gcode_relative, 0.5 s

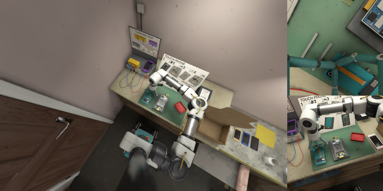R 527 126 805, 0 1 -100, -100 -3 0, 6, tips 0 -6 166, 10 4 167, -10 4 168. Camera 134 22 1756, 32 16 -93, 45 -89 0

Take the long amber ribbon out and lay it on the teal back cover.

G91 G1 X0.0 Y0.0 Z0.0 A0.0 B0.0 C0.0 S12.9
M100 (thumb) 0.0 -8.7 3.0
M100 (index) 12.5 5.4 5.2
M100 (middle) -12.5 5.4 5.1
